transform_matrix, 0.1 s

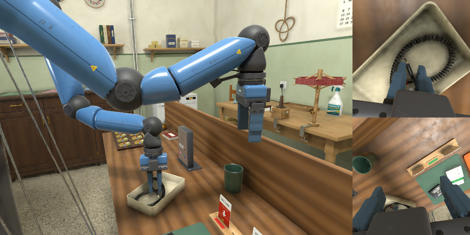R 645 -231 288, 0 0 -100, -27 -96 0, 94. L 411 -31 36, -3 -17 -98, -99 17 0, 19. Camera 339 -706 465, 22 94 -24, 97 -24 -4
right matrix: 0.963 -0.270 -0.001 0.645 -0.270 -0.963 -0.002 -0.231 0.000 0.002 -1.000 0.288; gripper: 0.094
left matrix: -0.165 -0.986 -0.030 0.411 -0.971 0.168 -0.172 -0.031 0.175 0.001 -0.985 0.036; gripper: 0.019

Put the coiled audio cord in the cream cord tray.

right matrix: 0.963 -0.270 -0.001 0.644 -0.270 -0.963 -0.002 -0.231 0.000 0.002 -1.000 0.288
left matrix: -0.164 -0.986 -0.031 0.411 -0.971 0.167 -0.172 -0.025 0.175 0.002 -0.985 0.072
